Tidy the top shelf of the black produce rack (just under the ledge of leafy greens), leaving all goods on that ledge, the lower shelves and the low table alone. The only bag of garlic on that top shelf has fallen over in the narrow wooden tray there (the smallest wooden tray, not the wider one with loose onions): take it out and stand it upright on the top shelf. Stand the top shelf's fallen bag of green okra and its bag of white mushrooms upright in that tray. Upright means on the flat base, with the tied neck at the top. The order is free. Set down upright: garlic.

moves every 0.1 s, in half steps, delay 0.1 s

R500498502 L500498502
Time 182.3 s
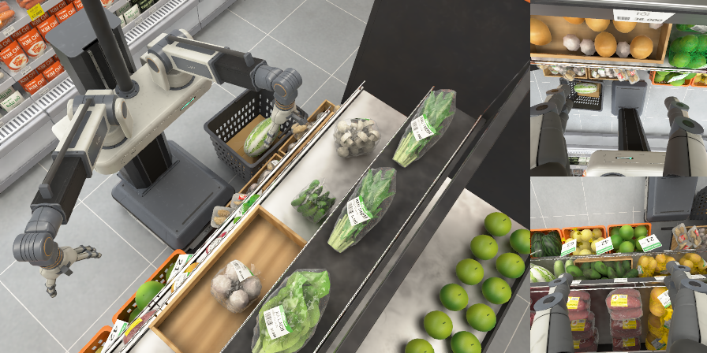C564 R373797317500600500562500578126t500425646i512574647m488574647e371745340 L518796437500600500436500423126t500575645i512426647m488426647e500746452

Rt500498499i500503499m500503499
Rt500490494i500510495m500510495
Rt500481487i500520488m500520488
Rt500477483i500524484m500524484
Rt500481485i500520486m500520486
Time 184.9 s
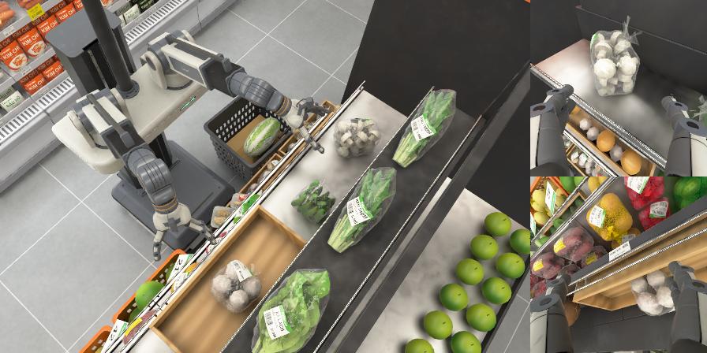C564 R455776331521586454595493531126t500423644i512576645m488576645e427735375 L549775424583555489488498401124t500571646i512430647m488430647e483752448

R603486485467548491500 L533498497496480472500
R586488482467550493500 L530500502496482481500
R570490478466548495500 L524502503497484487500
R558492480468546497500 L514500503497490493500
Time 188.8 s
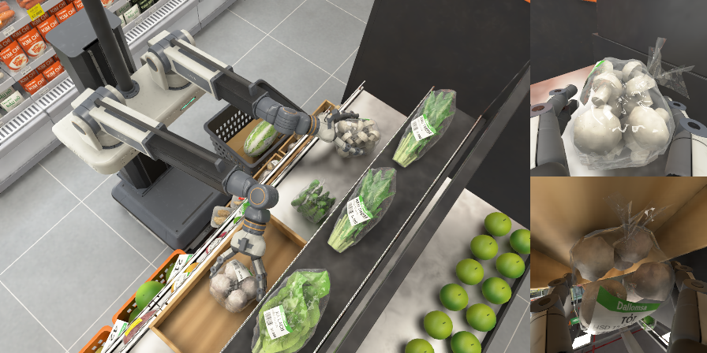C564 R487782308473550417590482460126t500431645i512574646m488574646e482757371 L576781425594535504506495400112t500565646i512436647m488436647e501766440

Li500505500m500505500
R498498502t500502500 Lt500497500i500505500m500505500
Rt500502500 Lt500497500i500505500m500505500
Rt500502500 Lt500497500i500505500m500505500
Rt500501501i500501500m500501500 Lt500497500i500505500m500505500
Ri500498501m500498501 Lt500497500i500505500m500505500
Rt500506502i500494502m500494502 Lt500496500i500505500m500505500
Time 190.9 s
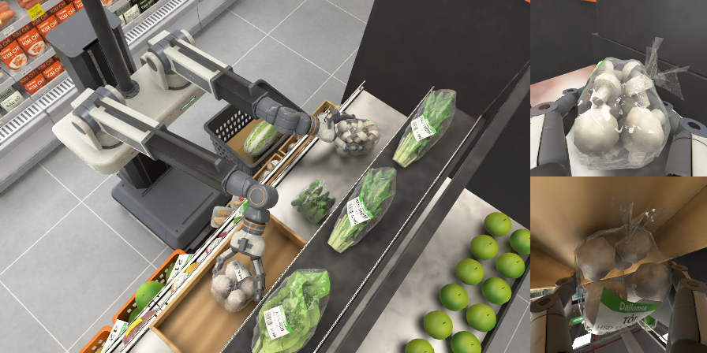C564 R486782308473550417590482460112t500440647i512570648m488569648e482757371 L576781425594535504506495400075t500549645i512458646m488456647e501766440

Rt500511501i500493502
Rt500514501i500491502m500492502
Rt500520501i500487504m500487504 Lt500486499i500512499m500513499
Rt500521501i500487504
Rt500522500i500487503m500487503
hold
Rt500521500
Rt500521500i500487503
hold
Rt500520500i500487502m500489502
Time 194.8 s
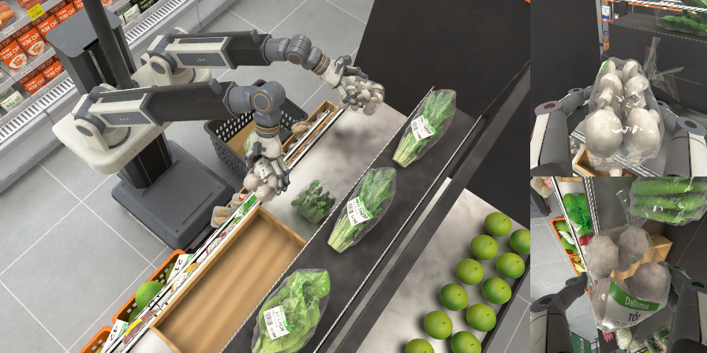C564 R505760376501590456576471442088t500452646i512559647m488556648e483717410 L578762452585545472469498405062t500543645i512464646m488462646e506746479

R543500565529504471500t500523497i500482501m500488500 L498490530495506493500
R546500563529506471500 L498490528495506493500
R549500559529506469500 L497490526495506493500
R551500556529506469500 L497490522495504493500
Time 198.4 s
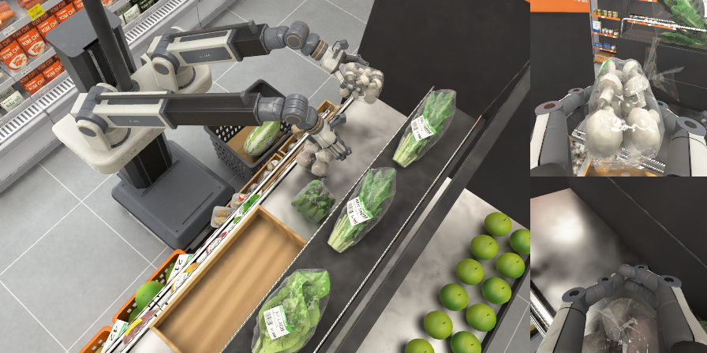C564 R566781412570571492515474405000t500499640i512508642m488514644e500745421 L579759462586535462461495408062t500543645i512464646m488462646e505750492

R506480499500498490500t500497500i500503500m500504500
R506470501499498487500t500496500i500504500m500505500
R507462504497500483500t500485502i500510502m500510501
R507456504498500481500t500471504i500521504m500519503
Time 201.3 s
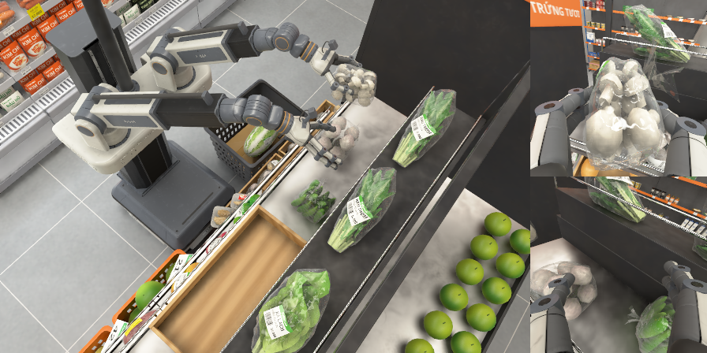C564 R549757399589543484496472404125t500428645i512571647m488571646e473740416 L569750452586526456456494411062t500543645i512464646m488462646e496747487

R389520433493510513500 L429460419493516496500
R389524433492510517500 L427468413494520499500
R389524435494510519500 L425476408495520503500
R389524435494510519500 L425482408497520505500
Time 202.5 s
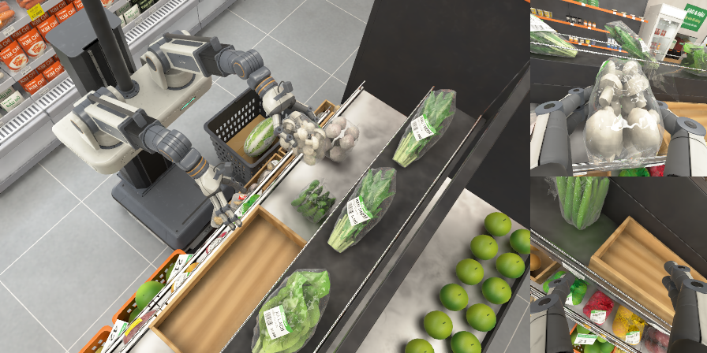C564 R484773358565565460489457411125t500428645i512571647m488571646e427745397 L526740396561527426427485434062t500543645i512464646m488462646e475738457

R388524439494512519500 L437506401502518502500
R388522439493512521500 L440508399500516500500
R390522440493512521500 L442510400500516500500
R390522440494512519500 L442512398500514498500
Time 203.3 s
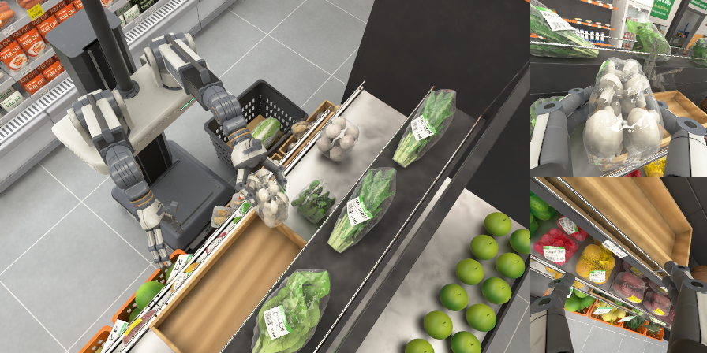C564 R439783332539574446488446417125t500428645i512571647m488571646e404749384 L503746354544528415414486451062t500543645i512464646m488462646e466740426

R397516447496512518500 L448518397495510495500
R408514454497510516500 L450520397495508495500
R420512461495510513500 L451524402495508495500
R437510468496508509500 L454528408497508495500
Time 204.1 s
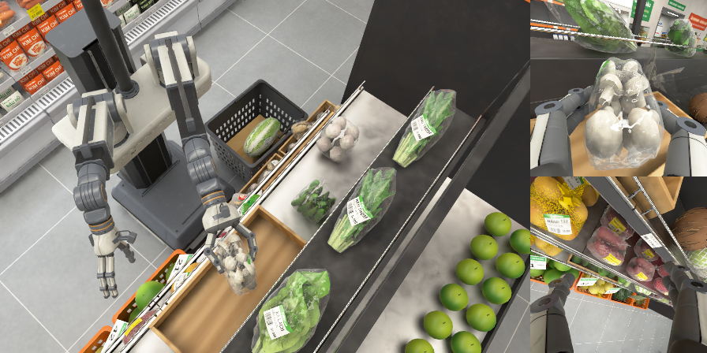C564 R407790314520576439488440421125t500428645i512571647m488571646e388753374 L484757314537523410409490460062t500543645i512464646m488462646e456751393

L476542460510506500500
L480538469510506500500
L485536476510504500500
L489530483510504500500
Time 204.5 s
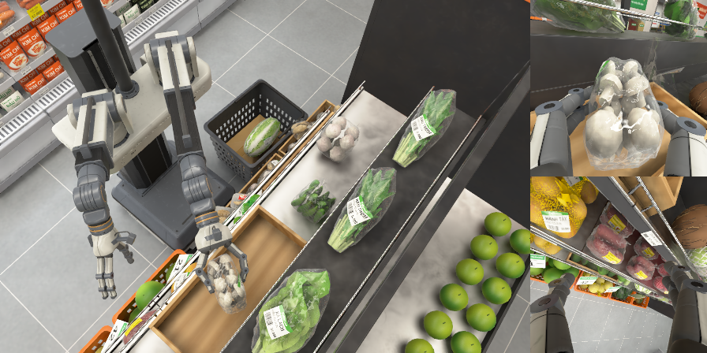C564 R407790314519577439488440421125t500428645i512571647m488571646e388753373 L479766305533529410407493464062t500543645i512464646m488462646e453756383

L490526490510504500500
L493516494
hold
hold
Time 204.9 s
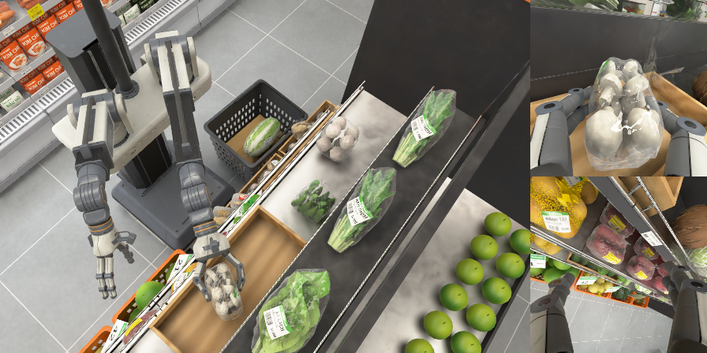C564 R407790314519577439488440421125t500428645i512571647m488571646e389753373 L477772301531534411406495465062t500543645i512464646m488462646e453758379

hold
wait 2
L501494506
R501496504 L502494509
hold
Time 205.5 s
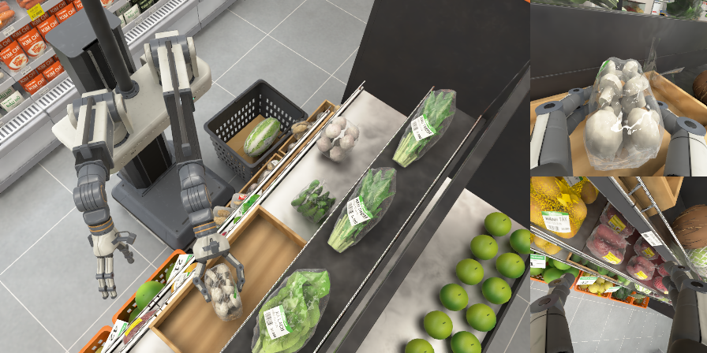C564 R407790314519577439488440421125t500428645i512571647m488571646e389753373 L477772301531534411406495465062t500543645i512464646m488462646e453758379

R501496504
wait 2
L501506504
L501516504
L499522504
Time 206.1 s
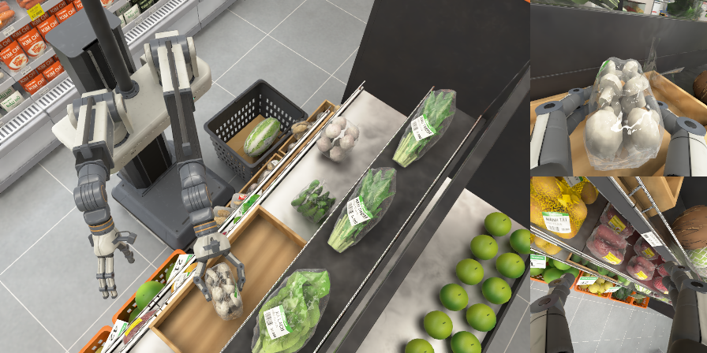C564 R408790314519577439488440421125t500428645i512571647m488571646e389753374 L477773302531534411406495465062t500543645i512464646m488462646e453759380

L499518504
L499512504
L499508504
L499504504
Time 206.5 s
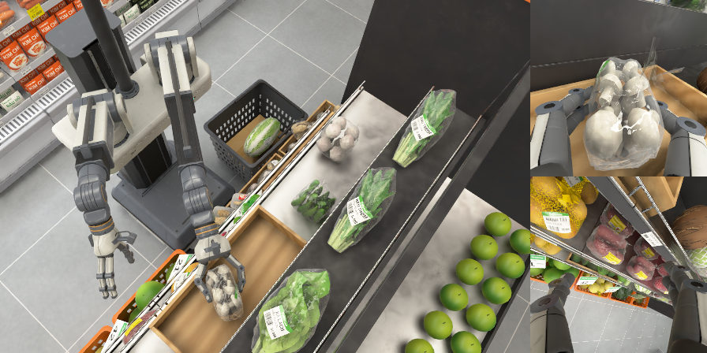C564 R407790314519577439488440421125t500428645i512571647m488571646e389753374 L477778302531534411406495465062t500543645i512464646m488462646e453763380

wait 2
Lt500494500i500505500m500505500
Lt500501500i500501500m500501500
Lt500502500i500499500m500499500
Lt500503500i500498500m500498500
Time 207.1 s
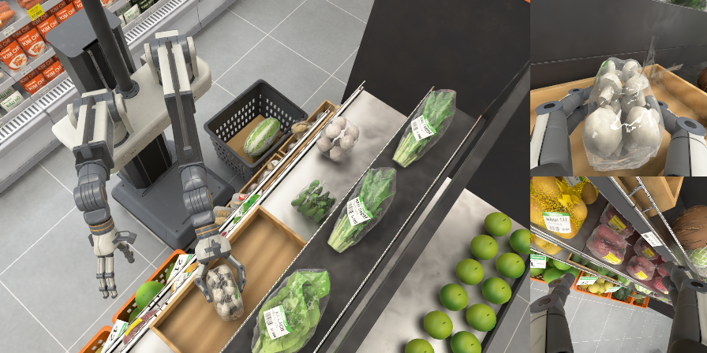C564 R407790314519577439488440421125t500428645i512571647m488571646e389753374 L477778302531534411406495465064t500543645i512463647m488462647e453763380

Lt500503500i500496500m500496500
Lt500507500i500489500m500491500
Lt500516500i500480500m500482500
Lt500518500i500479500m500480500
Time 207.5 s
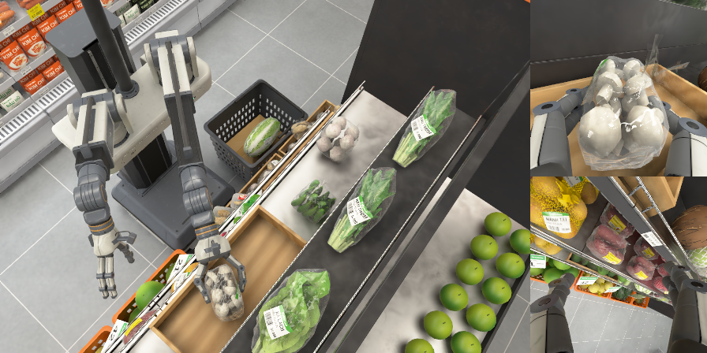C564 R407790314519577439488440421125t500428645i512571647m488571646e389753374 L477779302531534411406495465073t500548645i512459647m488457647e453763380

Lt500511500m500486500
hold
hold
hold
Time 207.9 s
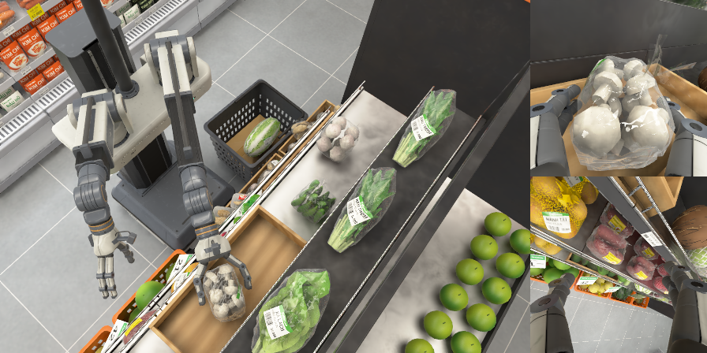C564 R407790314519577439488440421125t500428645i512571647m488571646e389753374 L477779302531534411406495465108t500564646i512439647m488439647e453763380

hold
hold
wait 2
L494490517t500508500i500492500m500491500
L488480536t500511500i500488500m500488500
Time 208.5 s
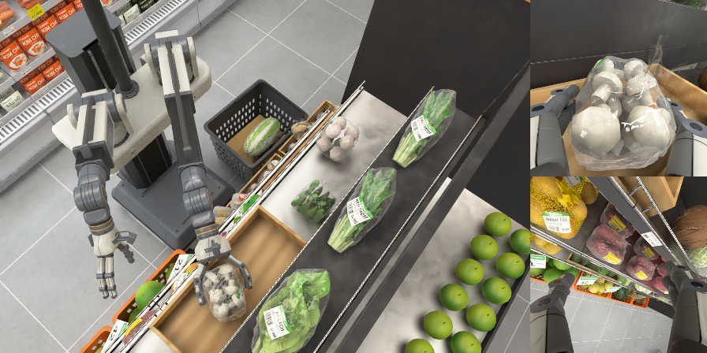C564 R407790314519577439488440421125t500428645i512571647m488571646e389753374 L477779302531534411406495465108t500564646i512438647m488438647e453763380

L480468557
L479462571t500505500
L487456589498504498500m500499500
L505456603497508495500
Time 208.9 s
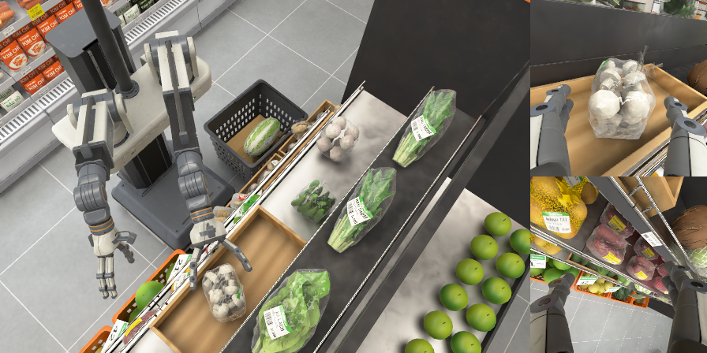C564 R407790314519577439488440421125t500428645i512571647m488571646e389753374 L474773313531534411406495466126t500575646i512426647m488426647e450760389

L533460613493512492500
L557466615494514489500
L572472614493516486500
L577476610493516484500
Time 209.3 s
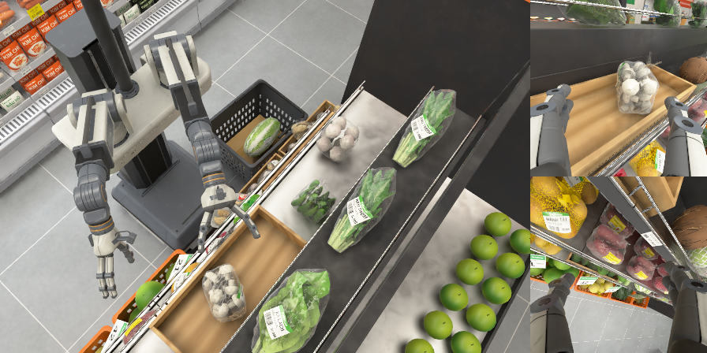C564 R407790314519577439488440421125t500428645i512571647m488571646e389753374 L481766335525529408404500474126t500575646i512426647m488426647e456757411

L581478609493516484500
L581480607493514484500
L584480606491514484500
L584482606491514484500
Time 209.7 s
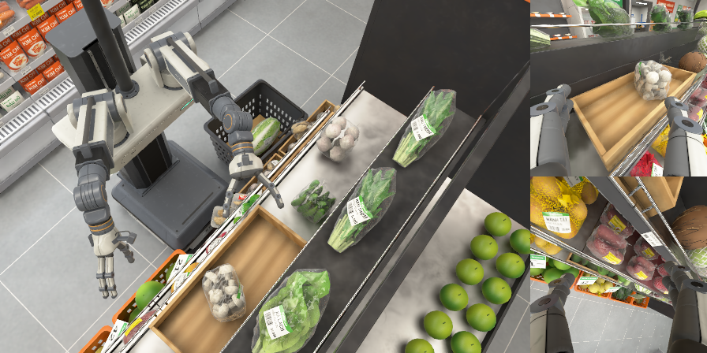C564 R407790314519577439488440421125t500428645i512571647m488571646e389753374 L497762357518522404402510484126t500575646i512426647m488426647e471757433

L586484606493514486500
L586486604492514488500
L588488603494512491500
L589492601494512491500
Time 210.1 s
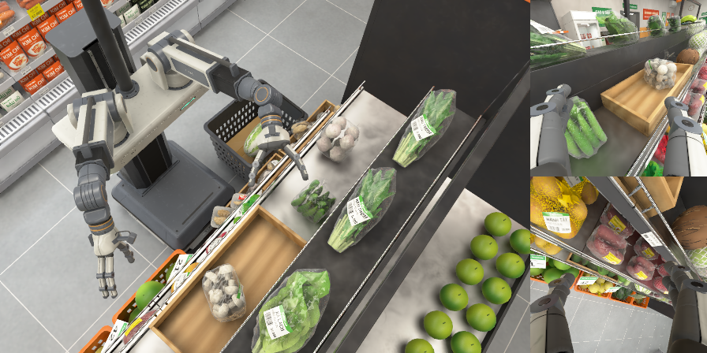C564 R408790314519577439488440421125t500428645i512571647m488571646e389753374 L514759378510516402402518492126t500575646i512426647m488426647e488758452

L589494601495512493500
L591496601495512493500
L591496601495510495500
L591498601497510497500
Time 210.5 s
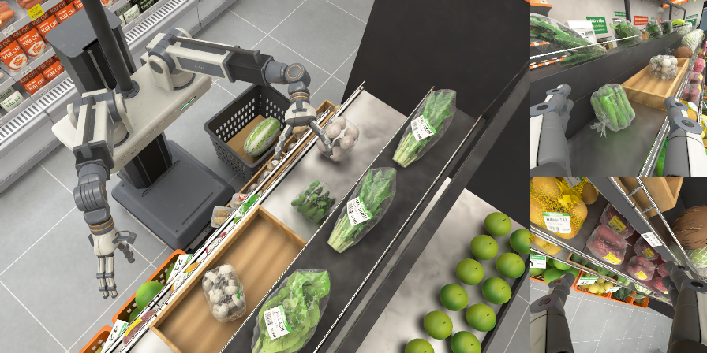C564 R408790314519577439488440421125t500428645i512571647m488571646e389753374 L532758398503512401403524500126t500575646i512426647m488426647e507759468

L589502601498512500500
L589508601502512502500
L589516601505514507500
L585524598512514511500
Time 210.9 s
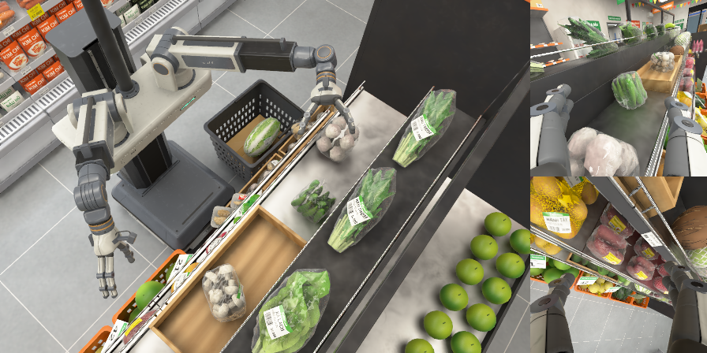C564 R408790314519577439488440421125t500428645i512571647m488571646e389753374 L550760418495511401403523507126t500575646i512426647m488426647e527760484

L575540588523514519500
L562550573530514523500
L542550554532512523500
L527544536530510521500
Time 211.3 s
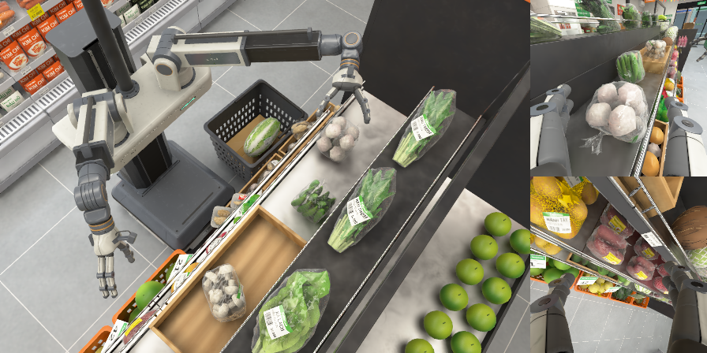C564 R408790315519577439488440421125t500428645i512571647m488571646e389753374 L565768435483525405402508520126t500575646i512426647m488426647e549760497

L511534523527508518500
L505526513520508512500
L501514506511506506500
hold
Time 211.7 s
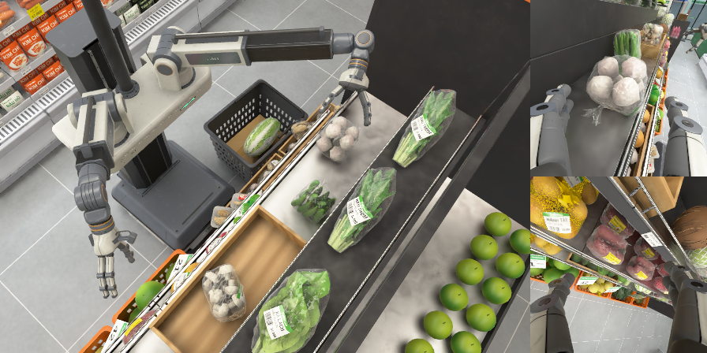C564 R408790315519577439488440421125t500428645i512571647m488571646e389753374 L567776439474538411403494525126t500575646i512426647m488426647e558759498

hold
L498496502
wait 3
L496498499
L497498497
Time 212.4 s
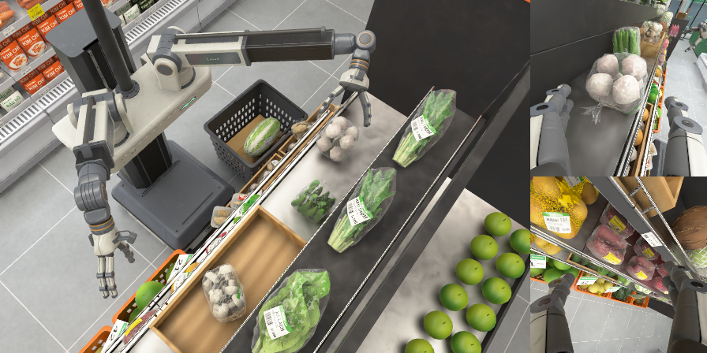C564 R408790315519577439488440421125t500428645i512571647m488571646e389753374 L567776439473538411404493526126t500575646i512426647m488426647e559759498

hold
hold
hold
L494504489500502500500
L492510472502504500500
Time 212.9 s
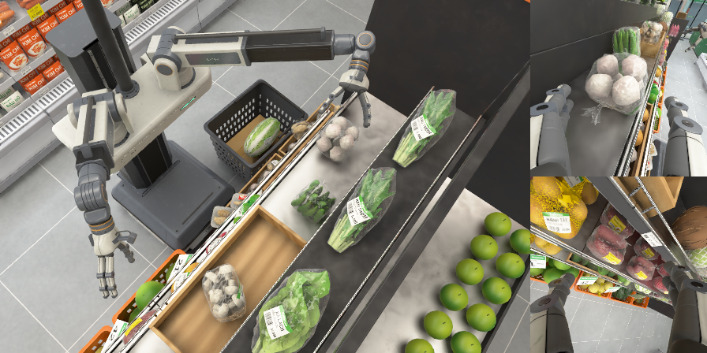C564 R408790315519577439488440421125t500428645i512571647m488571646e389753374 L567776439473538411404493526126t500575646i512426647m488426647e559759498

L488514459502506502500
L487516456
L484516458500504502500
L485514464
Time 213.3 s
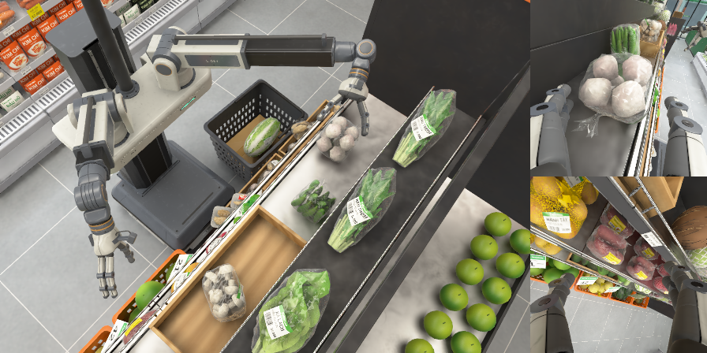C564 R408790314519577439488440421125t500428645i512571647m488571646e389753374 L565779432470539413405492529126t500575646i512426647m488426647e559762491

L486512468500502500500
L487510473
L489508477
L490506481
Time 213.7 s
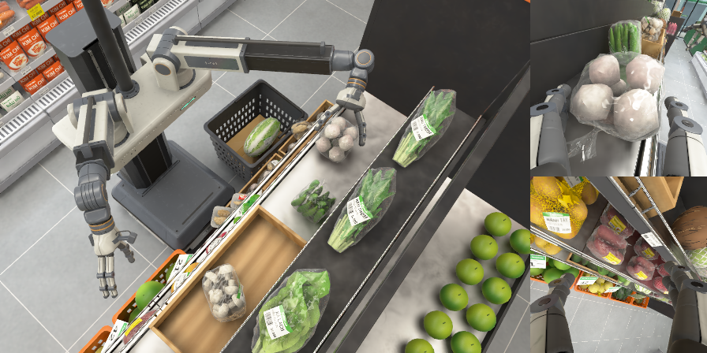C564 R408790315519577439488440421125t500428645i512571647m488571646e389753374 L563782425469539413405492530126t500575646i512426647m488425646e558764485

hold
hold
Lm500502501
hold
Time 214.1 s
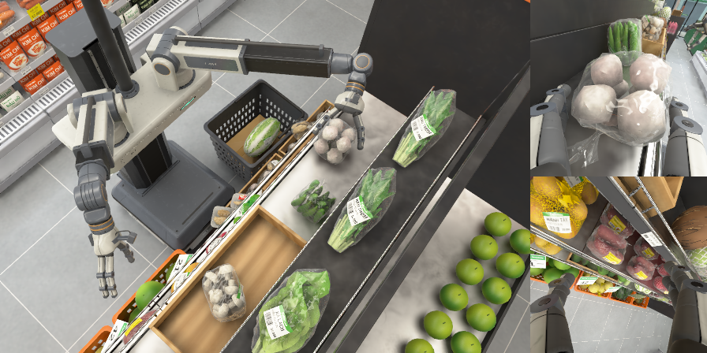C564 R408790315519577439488440421125t500428645i512571647m488571646e389753374 L562783423469539413405492530126t500575646i512426647m488425646e557765483

hold
Lm500502500
L500498502i500505500m500501500
L500498502m500499500
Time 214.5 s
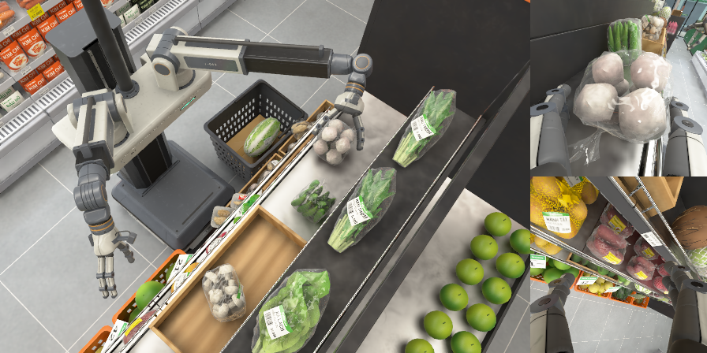C564 R408790314519577439488440421125t500428645i512571647m488571646e389753374 L562783422469539413405492530126t500575646i512426647m488427647e557765483

hold
Li500504500
Li500504500
Li500504500
Li500504500
Li500504500
Li500504500
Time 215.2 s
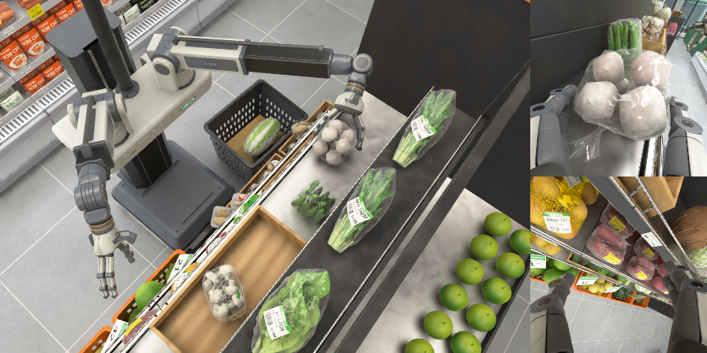C564 R408790314519577439488440421125t500428645i512571647m488571646e389753374 L562783422469539413405492530126t500575646i512437647m488425647e557765483

Li500504500
Li500504500
Li500504500
Li500504500
Li500504500
Li500504500
Li500504500
Li500504500
Li500504500
Li500504500
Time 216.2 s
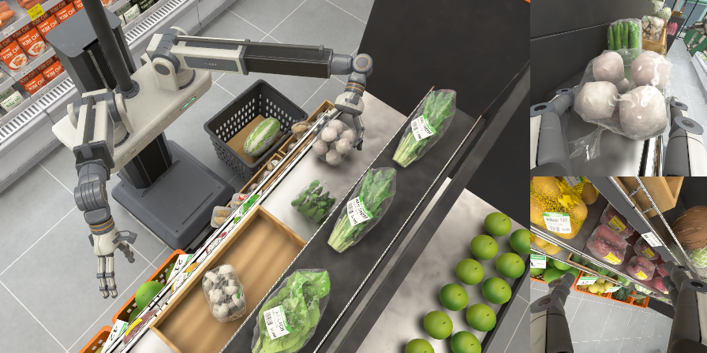C564 R408790314519577439488440421125t500428645i512571647m488571646e389753374 L562783422469539413405492530121t500575646i512448647m488425647e557765483

Li500504500
Lt500493502m500506501
Lt500484505i500510500m500513504
Lt500475506i500517500m500519505
Li500519499
Lt500479504i500522499m500511502
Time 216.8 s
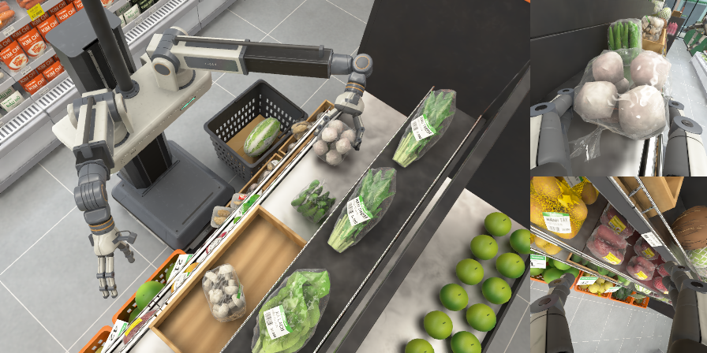C564 R408790314519577439488440421125t500428645i512571647m488571646e389753374 L562783422469539413405491530110t500569648i512450647m488434649e557765483

Lm500507501
Lt500480503m500504501
Li500521499
Lt500479500i500525497m500506499
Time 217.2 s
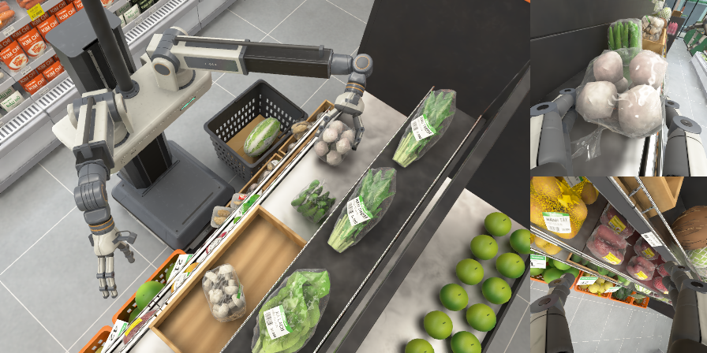C564 R408790314519577439488440421125t500428645i512571647m488571646e389753374 L562783422469539413405491530101t500565649i512452647m488442651e557765483

hold
Lt500479500i500527497m500509499
Lt500478500i500528496m500506499
hold
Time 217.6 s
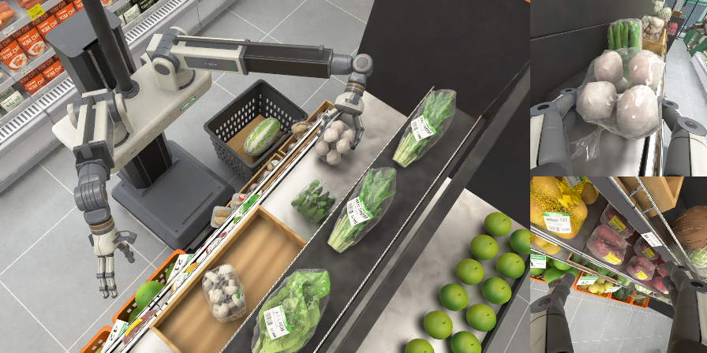C564 R408790314519577439488440421125t500428645i512571647m488571646e389753374 L562783422469539413405491530093t500561647i512454647m488448649e557765483

Lt500479500i500528496m500501500
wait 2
L500494500499500496500
L500490500500500492500
L501484496501500488500t500478499i500532494m500509498
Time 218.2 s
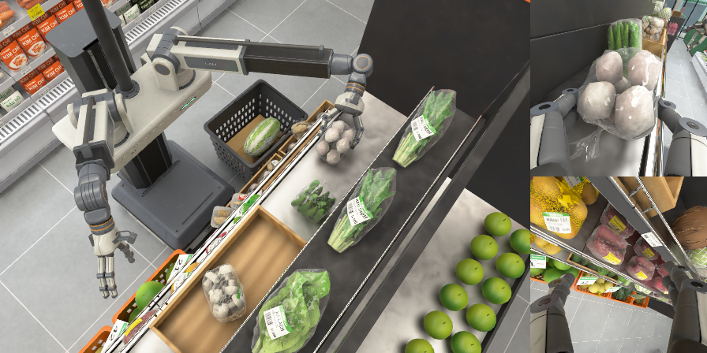C564 R408790314519577439488440421125t500428645i512571647m488571646e389753374 L562783422469539413405492530088t500558647i512456647m488449649e557765483

L501478494501498486500t500476498
L504472491502498482500
L504468489505496478500t500475499i500533494m500501500
L507460487505496475500
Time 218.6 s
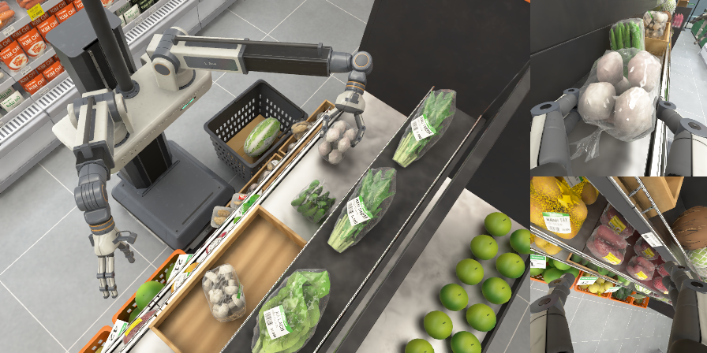C564 R408790314519577439488440421125t500428645i512571647m488571646e389753374 L563781421474542413404501529082t500556646i512458647m488456647e556761481

L505456485508496471500
L506456483513496468500
L504460482517496467500t500479500i500528495m500507500
L501466486522498466500
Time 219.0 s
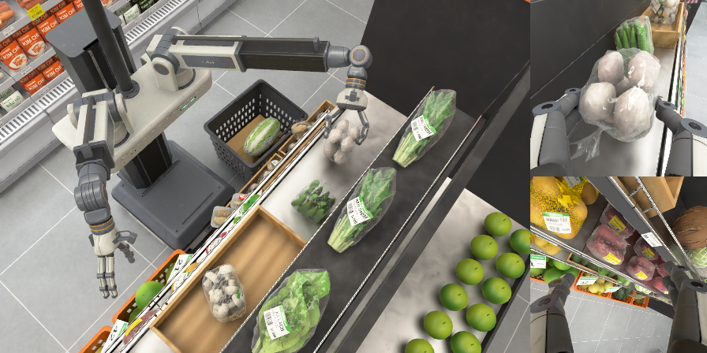C564 R408790314519577439488440421125t500428645i512571647m488571646e389753374 L565774418486552416405518527081t500555646i512459647m488456648e551750477

L500472492525498469500
L497478493527500469500t500478500
L499480496527500469500
L497484497529502469500
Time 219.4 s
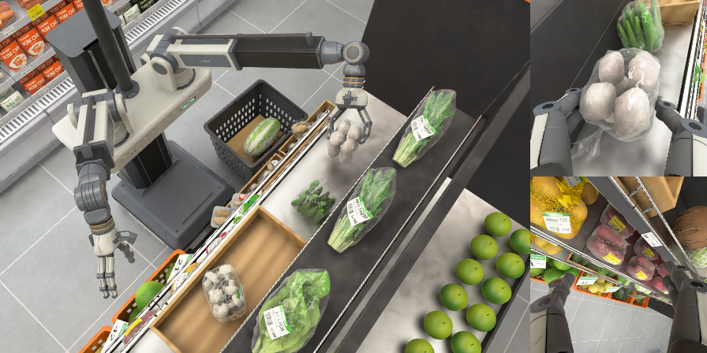C564 R408790314519577439488440421125t500428645i512571647m488571646e389753374 L566769415500567426411534531079t500556646i512460647m488459648e545738470

L498484500529502471500
L496486499529502471500
L498488500531502472500
L498490500531502472500
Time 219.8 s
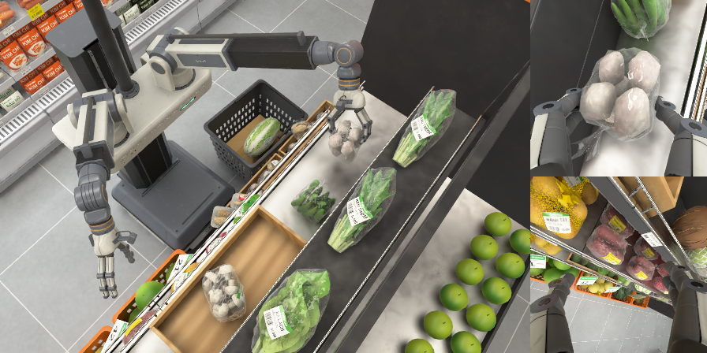C564 R408790314519577439488440421125t500428645i512571647m488571646e389753374 L567767415514579440420545540079t500556646i512460647m488459648e538731462

L498490502530502474500
L497494503532502474500
L499494504532502474500
L500496502532502474500
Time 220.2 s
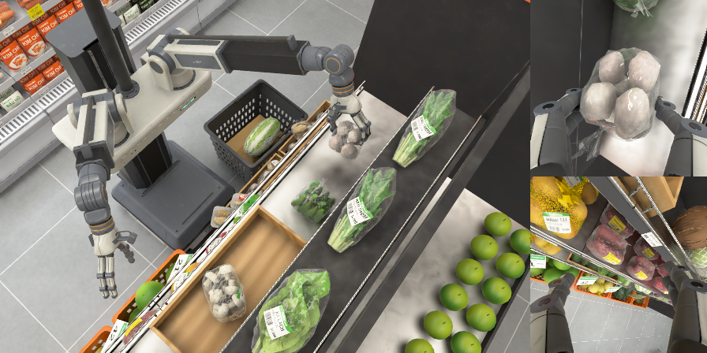C564 R408790314519577439488440421125t500428645i512571647m488571646e389753374 L567767415529586458429549551079t500556646i512460647m488459648e530727452

L497496503534502475500
L497498503534502475500
L498500502534502477500
L498504502534502477500
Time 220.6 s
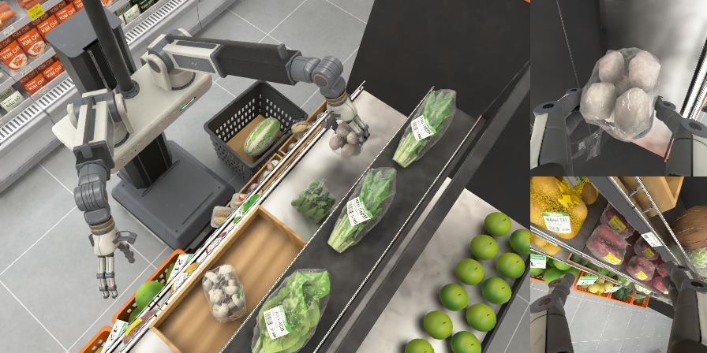C564 R408790314519577439488440421125t500428645i512571647m488571646e389753374 L568768415545587478439547563079t500556646i512460647m488459648e523727443

L498504502533502478500
L496504501531502480500
L496504499528502482500
L497504497526502483500
